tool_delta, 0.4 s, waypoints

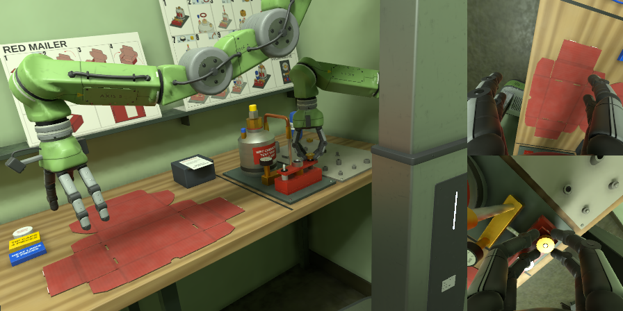R 199 368 1042, 0 100 0, 98 0 -19, 16, tips 18 -16 147, 18 16 147, -18 16 146, -18 -16 147. L -345 279 619, 0 100 0, -74 0 68, 126, tips 18 74 147, 18 -74 147, -18 -74 147, -18 74 147. Base. Camera 458, -4 31 95, 99 12 0

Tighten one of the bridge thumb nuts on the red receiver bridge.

R500501500500500453501t500499500i500500500m500500500r500499500 L500500500
